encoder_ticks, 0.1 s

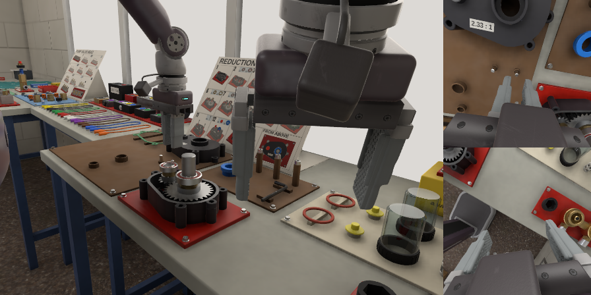R joints 55 11 26 106 26 42 -117, 308 -431 1057, 23 19 -95, 65 -76 0, 94. L joints -20 40 23 78 0 40 21, 493 34 956, 0 1 -100, 1 -100 -1, 22. Torso joints 780. Base. Camera 82 -561 1168, 66 69 -30, 73 -69 3
2678,2169,2348,3249,2348,2529,722,94,1824,2504,2306,2930,2044,2500,2284,22,780,0,0,2048

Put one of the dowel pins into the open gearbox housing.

2678,2169,2348,3248,2348,2529,722,94,1825,2517,2311,2925,2044,2487,2284,22,780,0,0,2048
